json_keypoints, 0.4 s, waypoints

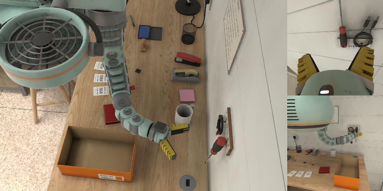R 541 -304 348, 93 -36 8, 36 93 -1, 87. Camera 433 -828 1363, -4 58 -82, 100 9 1
{"arm": {"points": [429.2, -260.9, 338.0, 521.8, -353.6, 348.0, 560.1, -253.5, 347.2]}}

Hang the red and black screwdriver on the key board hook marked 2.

{"arm": {"points": [428.2, -261.7, 338.7, 520.9, -354.2, 349.2, 559.0, -254.0, 348.4]}}
